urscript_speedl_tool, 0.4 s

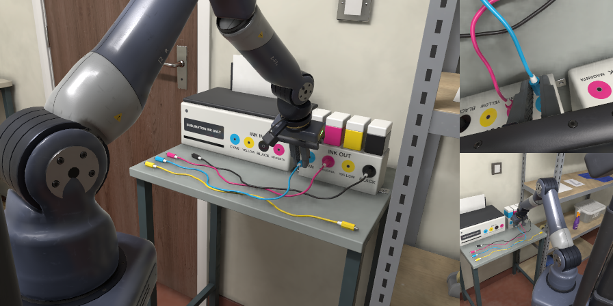R 184 390 924, 22 91 36, -85 0 53, 12. Camera 458, 1 38 93, 100 -3 0

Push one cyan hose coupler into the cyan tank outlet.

speedl(in_tool([-0.040, 0.000, 0.021, 0.00, 0.00, 0.00]), a=5)
rq_move(255)
